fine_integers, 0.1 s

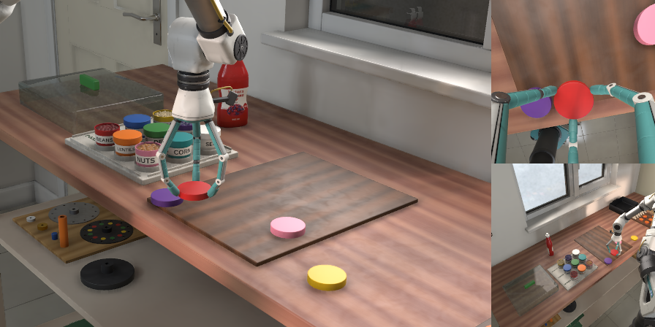R 149 -587 997, 0 0 -100, -100 -6 0, 61, tips 0 -36 199, 33 19 200, -32 19 199. Base. Camera -1226 -797 1603, 93 7 -37, 9 -100 2
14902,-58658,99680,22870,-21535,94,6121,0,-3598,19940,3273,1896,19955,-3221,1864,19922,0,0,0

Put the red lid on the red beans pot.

18985,-55197,102791,23501,-20809,-38,4621,0,-2807,19817,2195,1283,19709,-2209,1270,19684,-4,-5,-3
